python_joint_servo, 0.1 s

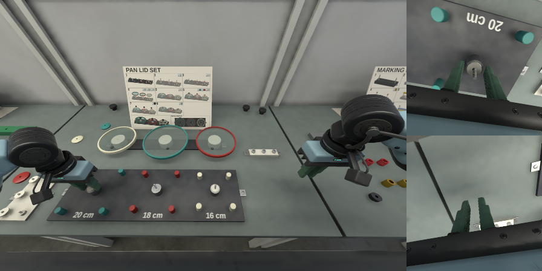R joints 114 71 -87 129 -88 92 -121, 380 -310 127, 0 0 -100, 1 100 0, 16. L joints 101 80 -88 125 82 -83 45, 373 379 52, 0 0 -100, 1 100 0, 37. Torso joints 434. Base. Head 0 46. Camera 179 0 496, 70 0 -72, 0 -100 0
right.servo_j([1.983, 1.234, -1.518, 2.252, -1.537, 1.612, -2.114])
right.gripper.move(0.016)
left.servo_j([1.767, 1.401, -1.537, 2.190, 1.439, -1.451, 0.788])
left.gripper.move(0.037)
torso.move(0.434)
base.move(0.000, 0.000, 0.000)
head.move(-0.001, 0.802)

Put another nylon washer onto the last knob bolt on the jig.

left.servo_j([1.777, 1.404, -1.527, 2.194, 1.453, -1.467, 0.788])
